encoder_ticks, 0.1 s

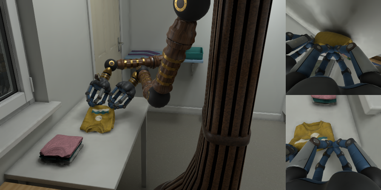R joints 75 36 -100 99 68 -58 70, 635 -115 894, 25 67 -70, 68 -64 -36, 6, tips 0 -14 175, 10 -1 173, 0 11 173, -12 2 174. L joints -38 19 -33 79 -41 -114 88, 510 -112 896, 55 58 -60, -59 -24 -77, 5, tips 0 14 176, 8 2 173, 0 -11 174, -13 -3 176. Torso joints 509. Base. Camera 85 1178 1521, 17 -91 -38, -98 -18 -1
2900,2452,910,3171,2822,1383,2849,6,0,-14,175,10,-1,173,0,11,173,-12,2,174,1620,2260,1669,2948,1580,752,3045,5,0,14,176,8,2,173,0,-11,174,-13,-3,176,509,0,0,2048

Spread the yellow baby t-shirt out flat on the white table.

2904,2454,905,3161,2815,1384,2840,0,0,-9,172,5,0,170,0,5,169,-5,0,170,1608,2268,1676,2927,1600,768,3072,0,0,7,172,2,0,170,0,-2,169,-1,0,169,509,0,0,2048
